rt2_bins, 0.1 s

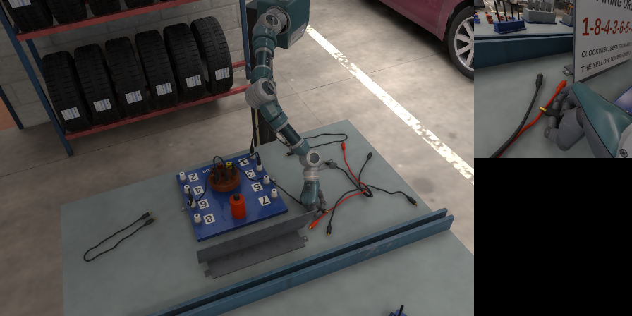R 552 -556 -25, 44 4 -90, 9 -100 0, 3, tips 18 33 105, 20 58 106, 7 43 69, -10 40 63, -21 39 57. Base. Camera 1004 -1534 1283, -48 55 -68, 80 59 -9

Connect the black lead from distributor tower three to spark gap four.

0 128 128 131 128 128 128 255 128 128 128 128 128 128 128 128 127 128 128 128 128 128 128 128 128 128
